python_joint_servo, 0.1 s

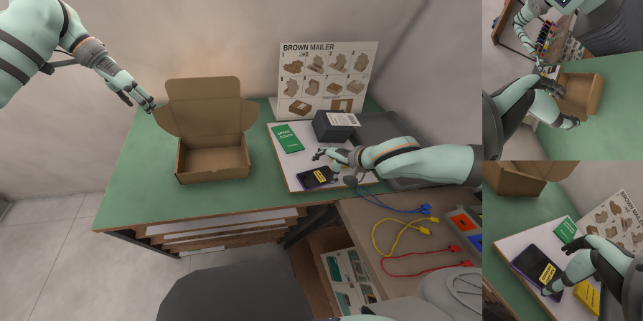R joints 45 106 -55 139 60 -47 76, 405 -319 78, 1 0 -100, 98 18 1, 77, tips 12 -5 105, 18 84 105, 3 84 106. L joints 88 54 -50 62 162 -123 -46, 571 203 232, 13 -7 -99, 50 87 1, 51, tips 12 -8 105, 18 -71 105, 3 -71 105. Torso joints 210. Base. Head -8 44. Camera 159 -12 503, 59 -10 -80, -14 -99 2
right.servo_j([0.790, 1.848, -0.963, 2.419, 1.055, -0.824, 1.331])
right.gripper.move(0.077)
right.move_thumb(0.012, -0.005, 0.105)
right.move_index(0.018, 0.084, 0.105)
right.move_middle(0.003, 0.084, 0.106)
left.servo_j([1.538, 0.938, -0.881, 1.082, 2.827, -2.151, -0.794])
left.gripper.move(0.051)
left.move_thumb(0.012, -0.008, 0.105)
left.move_index(0.018, -0.071, 0.105)
left.move_middle(0.003, -0.071, 0.105)
torso.move(0.210)
base.move(0.000, 0.000, 0.000)
head.move(-0.138, 0.766)

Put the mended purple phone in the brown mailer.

right.servo_j([0.780, 1.840, -0.967, 2.420, 1.032, -0.825, 1.343])
right.gripper.move(0.076)
left.servo_j([1.537, 0.939, -0.881, 1.085, 2.826, -2.150, -0.794])
left.move_index(0.018, -0.072, 0.105)
head.move(-0.136, 0.767)
